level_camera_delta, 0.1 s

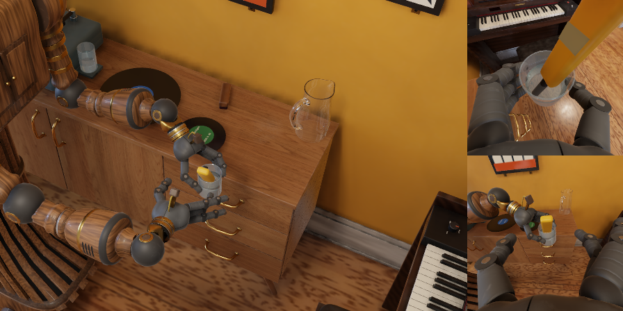R -59 1260 949, 34 24 91, 93 1 -36, 99, tips 0 -59 145, 23 102 130, 0 58 147, -23 102 129. L -5 1394 1090, 58 53 -62, -75 6 -65, 63, tips 0 43 145, 23 -36 146, 0 -38 146, -23 -37 147. Camera 1609, 3 76 65, 100 -5 0

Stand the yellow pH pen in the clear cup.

R500500500500500500501t500499500i500500500m500500500r500499500 L507504530500491500485t500486498i500508499m500507499r500508499
